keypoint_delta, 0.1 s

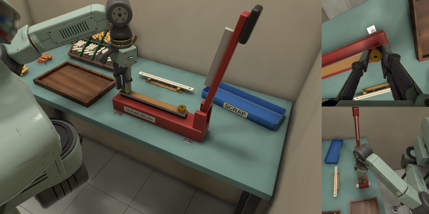R -107 482 695, 0 100 0, -63 0 77, 24. Base. Camera 577, 2 64 77, 100 -3 0

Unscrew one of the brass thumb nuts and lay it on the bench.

R500500500502500510498500490 B500500500
